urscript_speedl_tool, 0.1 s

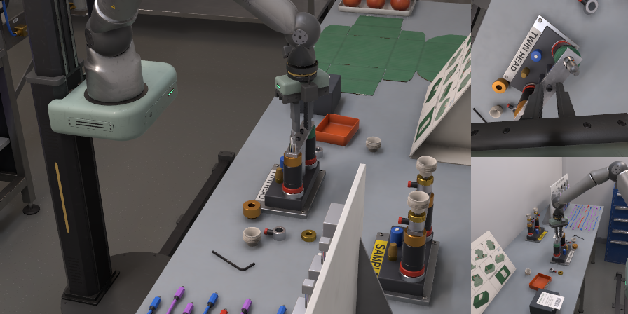R 117 825 1560, 0 100 0, 93 0 38, 18. Base. Camera 999, -2 50 87, 100 4 0

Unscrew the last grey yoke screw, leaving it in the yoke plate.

speedl(in_tool([-0.002, -0.008, -0.025, 0.00, 0.01, 1.85]), a=5)
rq_move(214)
set_base([0.000, 0.000, 0.00])
